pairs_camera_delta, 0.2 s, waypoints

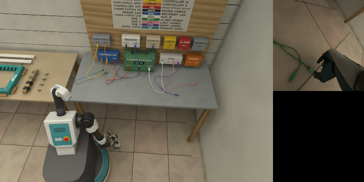R -232 647 2152, -17 72 68, 93 -11 35, 17, tips 15 24 124, 15 70 126, 6 43 74, -10 40 66, -22 39 59. Base. Camera 2168, 1 -60 -80

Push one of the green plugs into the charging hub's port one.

position x=-7 y=+13 z=+18 rotation rx=+0.8 ry=-0.3 rz=+0.8 thumb thumb_x=+0 thumb_y=+0 thumb_z=+0 index index_x=+0 index_y=+0 index_z=+0 middle middle_x=+0 middle_y=+0 middle_z=+0 ring ring_x=+0 ring_y=+0 ring_z=+0 little little_x=+0 little_y=+0 little_z=+0 | base forward=+0 left=+0 turn_left=+0.0
